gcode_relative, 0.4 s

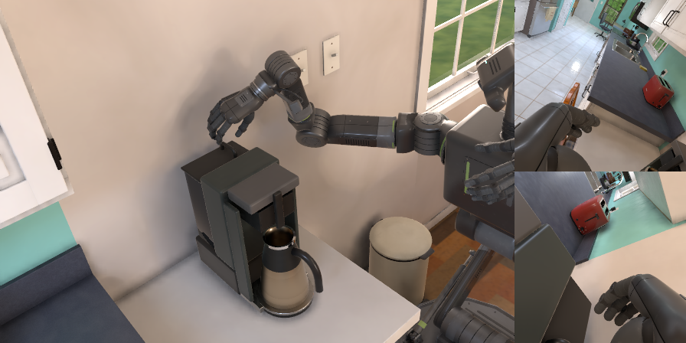R 520 -507 420, 18 -44 -88, 98 0 20, 49, tips 15 15 125, 21 79 125, 4 79 125, -12 79 122, -28 81 109. L 323 61 500, 35 -83 -44, -90 -42 8, 96, tips 15 12 123, 21 -106 124, 4 -106 125, -13 -107 122, -28 -104 102. Camera 1113 455 1115, -46 -66 -59, -77 63 -10

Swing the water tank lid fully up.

T1 G91 G1 X-7.4 Y-2.0 Z-4.7 A-3.9 B2.5 C0.5 S49.2
